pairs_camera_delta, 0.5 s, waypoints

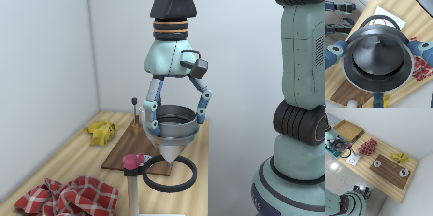R 15 18 481, 1 92 39, -100 -1 5, 93, tips 0 -57 147, 47 26 147, -47 26 146. Base. Camera 535, 0 -92 -38

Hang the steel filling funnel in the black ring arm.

position x=-2 y=+45 z=+19 rotation rx=-0.1 ry=+0.6 rz=-1.3 grip=-15 thumb thumb_x=+0 thumb_y=+15 thumb_z=-1 index index_x=-23 index_y=-12 index_z=-3 middle middle_x=+24 middle_y=-12 middle_z=-4 | base forward=+0 left=+0 turn_left=+0.0
